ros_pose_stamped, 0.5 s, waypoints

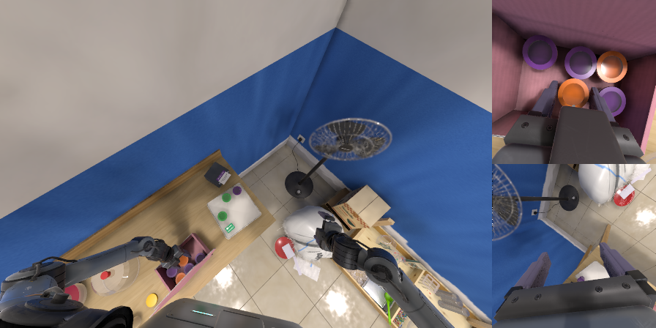R 318 -290 307, 42 0 -91, -91 0 -42, 94. L 49 319 37, -22 -34 -91, -84 55 0, 62. Base. Head 10 66. Camera 219 10 1046, 40 7 -91, 18 -98 0
right_pose: {position: {x: 0.3175, y: -0.2901, z: 0.3066}, orientation: {x: -0.689, y: 0.691, z: -0.153, w: 0.154}}
right_gripper: {position: 0.0940}
left_pose: {position: {x: 0.0490, y: 0.3194, z: 0.0371}, orientation: {x: 0.464, y: -0.861, z: 0.101, w: 0.183}}
left_gripper: {position: 0.0615}
base: {forward: 0.0000, left: 0.0000, turn_left: 0.000}
head: {pan: 0.176, tilt: 1.151}

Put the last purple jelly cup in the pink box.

right_pose: {position: {x: 0.3173, y: -0.2899, z: 0.3069}, orientation: {x: -0.689, y: 0.691, z: -0.153, w: 0.154}}
left_pose: {position: {x: 0.0553, y: 0.3226, z: 0.0581}, orientation: {x: 0.464, y: -0.861, z: 0.100, w: 0.183}}
left_gripper: {position: 0.0617}
base: {forward: -0.0001, left: 0.0002, turn_left: 0.000}
head: {pan: 0.177, tilt: 1.151}
